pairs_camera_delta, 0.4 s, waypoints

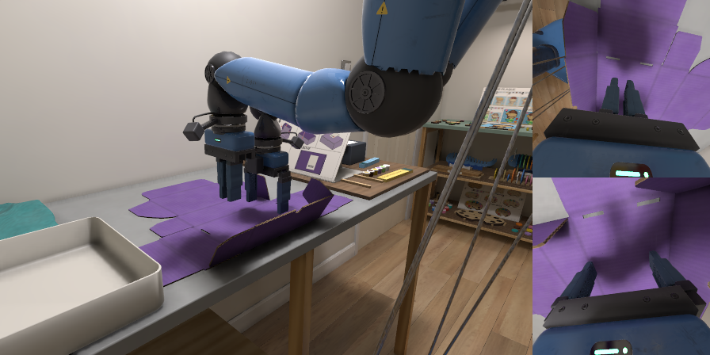R 1 56 778, 0 96 28, 70 20 -68, 94. L -71 30 649, -1 96 29, -70 -21 69, 14. Base. Camera 311, 0 -96 -28

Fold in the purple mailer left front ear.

R: position x=+7 y=+35 z=+5 rotation rx=-0.4 ry=+0.1 rz=-0.1 | L: position x=+26 y=+14 z=-83 rotation rx=-0.7 ry=+0.1 rz=-0.6 grip=-14 | base forward=+0 left=+0 turn_left=+0.0
